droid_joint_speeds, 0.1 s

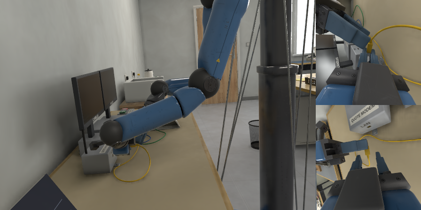R joints -40 0 93 5 -55 45, 446 116 94, 42 45 -78, 0 -87 -50, 44. L joints 15 15 61 57 -95 160, 490 134 81, 0 -86 -50, 0 50 -86, 12. Torso joints 746. Base. Camera 309 1036 411, 5 -98 -20, -100 -4 -9

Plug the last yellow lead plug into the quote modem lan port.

[0.00, 0.08, -0.20, 0.01, 0.13, -0.02, 0.54, 0.00, -0.02, 0.04, 0.00, 0.00, 0.01, 1.00, 0.000, 0.000, 0.000, 0.00]
